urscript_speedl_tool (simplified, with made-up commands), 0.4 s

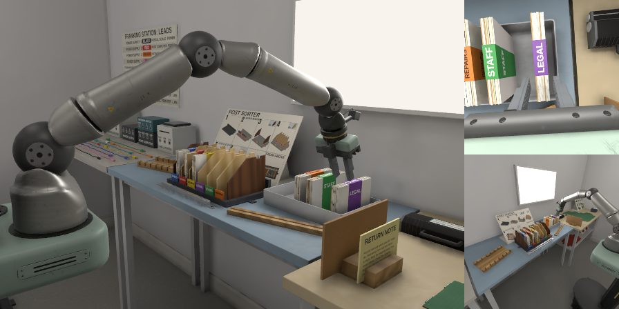R 310 290 1081, 29 93 24, 63 0 -77, 36. Base. Camera 1238, 0 21 98, 100 0 0

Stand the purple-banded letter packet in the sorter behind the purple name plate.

speedl(in_tool([-0.020, 0.001, 0.068, 0.00, 0.00, 0.00]), a=5)
rq_move(171)
set_base([0.000, 0.000, 0.000])
